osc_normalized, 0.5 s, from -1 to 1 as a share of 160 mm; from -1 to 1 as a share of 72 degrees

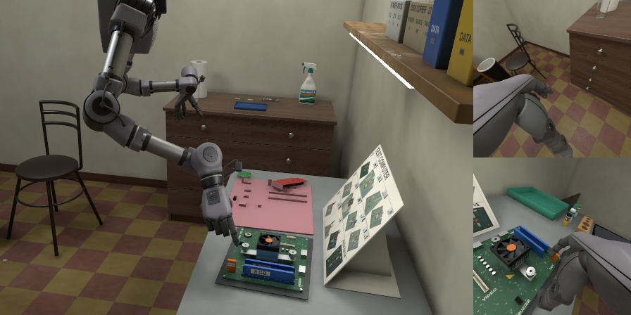R 316 -607 87, 30 2 -95, -5 -100 -4, 44, tips 16 7 121, 24 88 124, 5 43 74, -11 40 66, -27 38 59. L 219 359 139, 38 3 -92, 69 -67 27, 96, tips 15 12 123, 26 -105 124, 5 -106 125, -16 -106 122, -40 -102 103. Base. Camera 193 -1576 713, 12 92 -38, 99 -11 4

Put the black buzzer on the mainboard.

[0.095, 0.872, -0.067, 0.049, -0.030, 0.419, 0.65, 0.001, 0.098, -0.050, -0.008, -0.108, -0.069, 0.000, 0.000, 0.000, 0.000, 0.000, 0.000, 0.000, 0.000, 0.000, 0.000, 0.000, 0.000, 0.000, 0.000, 0.000, -1.00, 0.000, 0.000, 0.000, 0.000, 0.000, 0.000, 0.000, 0.000, 0.000, 0.000, 0.000, 0.000, 0.000, 0.000, 0.000, 0.000, 0.000, 0.000]
